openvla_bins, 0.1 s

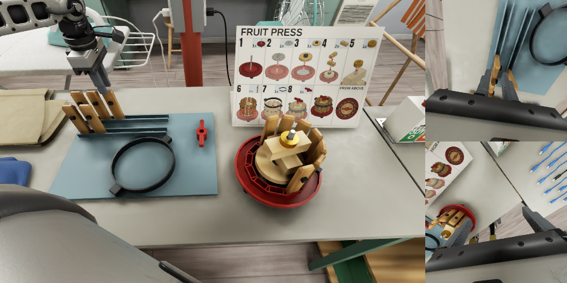R 472 -79 344, 0 62 78, 90 34 -27, 110. L -314 -160 598, 0 62 78, 4 78 -62, 24. Base. Head 26 52. Camera 522, 0 -62 -78

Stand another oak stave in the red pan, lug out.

128 128 128 128 128 128 255 128 132 133 128 128 128 55 128 128 128 128 128
